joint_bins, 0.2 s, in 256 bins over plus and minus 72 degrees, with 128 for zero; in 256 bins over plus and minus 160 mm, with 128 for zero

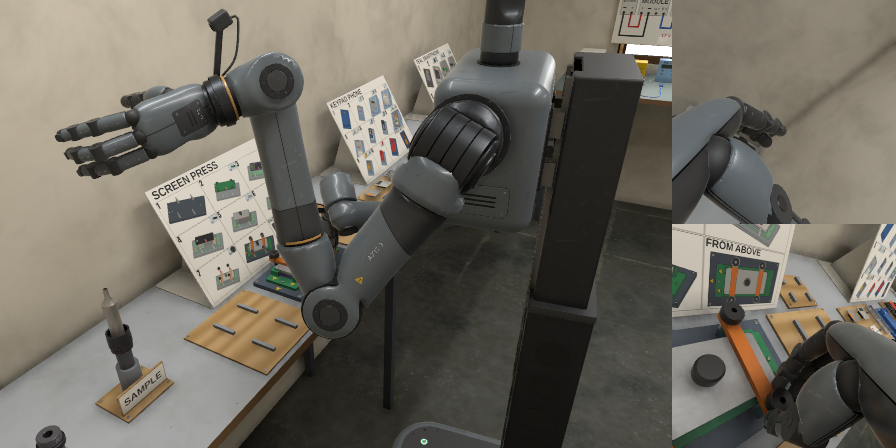R joints -1 6 -44 106 -34 -112 100, 413 -120 865, 0 0 -100, 41 -91 0, 17, tips 17 30 123, 25 64 124, 6 63 124, -14 43 56. L joints 25 19 14 140 -23 -98 108, 483 431 1347, 98 6 -17, 9 -98 16, 96, tips 17 13 122, 29 -106 123, 6 -107 125, -18 -107 121. Torso joints 731. Base. Camera -34 919 1545, 34 -81 -48, -93 -37 -3

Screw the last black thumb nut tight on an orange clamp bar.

128 128 128 128 128 128 128 8 126 117 132 129 133 130 128 132 129 128 128 128 128 128 128 128 128 128 128 255 128 128 128 128 128 128 128 128 128 128 128 128 128 128 128 128
